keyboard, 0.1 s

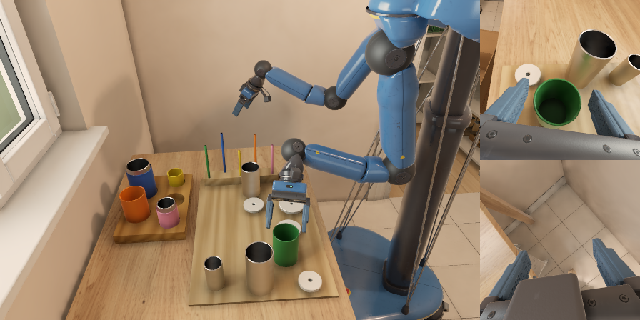R -30 703 1488, -45 87 18, 47 6 88, 94. L 92 703 721, -17 62 -76, -98 0 22, 88. Base. Camera 1587, -3 55 83, 100 5 0

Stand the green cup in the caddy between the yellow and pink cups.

L> f4 w1
